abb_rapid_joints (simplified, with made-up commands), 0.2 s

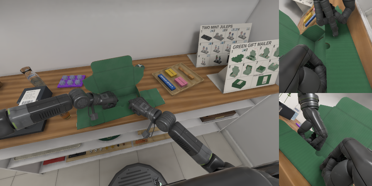R joints 1 24 -28 115 28 -25 -7, 434 -41 840, 51 40 -76, 60 47 65, 0, tips 21 44 80, 17 47 124, 6 44 74, -10 40 66, -22 39 60. L joints 72 39 -96 96 76 -27 -14, 479 51 814, 15 -11 -98, -35 92 -15, 0, tips 21 -44 80, 19 -36 119, 6 -44 75, -10 -40 66, -22 -39 60. Torso joints 298. Base. Head -12 48. Camera 81 -17 1385, 63 -14 -77, -21 -98 1
T_ROB_R: MoveAbsJ [1.4,23.6,-28.0,115.3,27.9,-25.0,-6.8], v10, fine, tool0;
T_ROB_R: g_MoveTo 0.0;
T_ROB_R: Set_thumb [21.0,44.0,80.4];
T_ROB_R: Set_index [17.3,47.2,124.2];
T_ROB_R: Set_middle [6.4,43.6,74.4];
T_ROB_R: Set_ring [-9.9,39.9,66.2];
T_ROB_R: Set_little [-22.2,38.8,59.8];
T_ROB_L: MoveAbsJ [71.9,39.0,-96.2,95.6,75.9,-27.1,-13.6], v10, fine, tool0;
T_ROB_L: g_MoveTo 0.0;
T_ROB_L: Set_thumb [20.9,-43.6,80.4];
T_ROB_L: Set_index [19.4,-36.0,119.1];
T_ROB_L: Set_middle [5.8,-43.7,74.9];
T_ROB_L: Set_ring [-9.7,-40.4,65.9];
T_ROB_L: Set_little [-22.1,-38.7,59.6];
Set_torso [298.2];
Set_base [0.0,0.0,0.0];
Set_head [-11.9,48.0];

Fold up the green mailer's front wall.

T_ROB_R: MoveAbsJ [1.6,23.5,-28.1,114.7,27.9,-25.1,-6.9], v20, fine, tool0;
T_ROB_R: Set_thumb [21.1,44.2,80.7];
T_ROB_R: Set_index [16.3,51.2,125.2];
T_ROB_R: Set_middle [6.1,43.9,74.6];
T_ROB_R: Set_ring [-10.0,39.9,66.1];
T_ROB_R: Set_little [-22.2,38.8,59.7];
T_ROB_L: MoveAbsJ [71.1,38.9,-96.8,94.7,75.8,-26.6,-14.3], v50, fine, tool0;
T_ROB_L: Set_thumb [20.9,-43.7,81.2];
T_ROB_L: Set_index [19.7,-35.3,118.4];
T_ROB_L: Set_middle [5.8,-43.7,74.8];
T_ROB_L: Set_ring [-9.7,-40.4,65.8];
T_ROB_L: Set_little [-21.8,-38.4,59.4];
Set_base [0.2,0.0,0.0];
